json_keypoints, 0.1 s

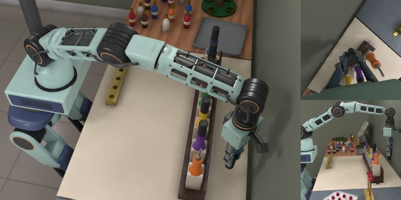R 666 -206 976, 1 1 -100, -61 -80 -1, 25. Base. Camera 541 -785 1903, -13 62 -77, 98 21 0
{"arm": {"points": [664.7, -206.7, 1095.9, 679.5, -187.7, 976.2, 652.1, -223.7, 975.6]}, "base": [0.0, 0.0, 0.000]}

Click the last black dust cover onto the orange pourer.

{"arm": {"points": [651.5, -211.0, 1146.5, 658.2, -201.8, 1026.6, 646.0, -217.7, 1026.4]}}
